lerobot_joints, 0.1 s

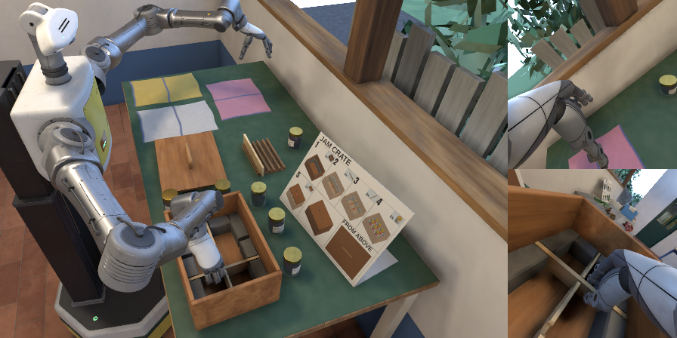R joints 61 82 -87 128 -133 91 -40, 425 -410 52, 3 1 -100, 33 -94 0, 6, tips 16 36 134, 25 60 136, 7 58 136, -12 55 132. L joints 59 78 -47 99 68 -69 42, 710 460 302, 0 0 -100, -100 -10 0, 104, tips 9 10 133, 25 -112 135, 6 -113 135, -11 -113 131. Torso joints 684. Base. Camera 405 -1022 1046, 15 72 -68, 98 -19 2
{"right_j1.pos": 61.2, "right_j2.pos": 81.5, "right_j3.pos": -86.5, "right_j4.pos": 127.9, "right_j5.pos": -133.2, "right_j6.pos": 90.8, "right_j7.pos": -39.9, "right_grip.pos": 6, "right_thumb_x.pos": 16.2, "right_thumb_y.pos": 36.5, "right_thumb_z.pos": 134.4, "right_index_x.pos": 25.2, "right_index_y.pos": 60.3, "right_index_z.pos": 135.8, "right_middle_x.pos": 6.6, "right_middle_y.pos": 57.9, "right_middle_z.pos": 135.7, "right_ring_x.pos": -11.9, "right_ring_y.pos": 55.4, "right_ring_z.pos": 131.6, "left_j1.pos": 59.4, "left_j2.pos": 78.2, "left_j3.pos": -47.1, "left_j4.pos": 99.0, "left_j5.pos": 68.5, "left_j6.pos": -69.2, "left_j7.pos": 42.2, "left_grip.pos": 100, "left_thumb_x.pos": 8.8, "left_thumb_y.pos": 9.9, "left_thumb_z.pos": 133.1, "left_index_x.pos": 24.9, "left_index_y.pos": -112.4, "left_index_z.pos": 134.9, "left_middle_x.pos": 6.5, "left_middle_y.pos": -112.6, "left_middle_z.pos": 135.3, "left_ring_x.pos": -11.3, "left_ring_y.pos": -113.2, "left_ring_z.pos": 131.3, "t1.pos": 683.8, "forward.pos": 0.0, "left.pos": 0.0, "turn_left.pos": 0.0}

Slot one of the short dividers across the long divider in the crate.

{"right_j1.pos": 61.2, "right_j2.pos": 81.5, "right_j3.pos": -86.5, "right_j4.pos": 128.0, "right_j5.pos": -133.3, "right_j6.pos": 90.8, "right_j7.pos": -39.9, "right_grip.pos": 8, "right_thumb_x.pos": 16.2, "right_thumb_y.pos": 35.2, "right_thumb_z.pos": 133.9, "right_index_x.pos": 25.3, "right_index_y.pos": 62.8, "right_index_z.pos": 135.8, "right_middle_x.pos": 6.6, "right_middle_y.pos": 61.0, "right_middle_z.pos": 135.7, "right_ring_x.pos": -11.9, "right_ring_y.pos": 58.4, "right_ring_z.pos": 131.6, "left_j1.pos": 59.4, "left_j2.pos": 78.2, "left_j3.pos": -47.1, "left_j4.pos": 99.0, "left_j5.pos": 68.5, "left_j6.pos": -69.2, "left_j7.pos": 42.2, "left_grip.pos": 100, "left_thumb_x.pos": 8.8, "left_thumb_y.pos": 9.9, "left_thumb_z.pos": 133.1, "left_index_x.pos": 24.9, "left_index_y.pos": -112.4, "left_index_z.pos": 134.9, "left_middle_x.pos": 6.5, "left_middle_y.pos": -112.6, "left_middle_z.pos": 135.3, "left_ring_x.pos": -11.3, "left_ring_y.pos": -113.2, "left_ring_z.pos": 131.3, "t1.pos": 683.7, "forward.pos": 0.1, "left.pos": 0.0, "turn_left.pos": 0.0}
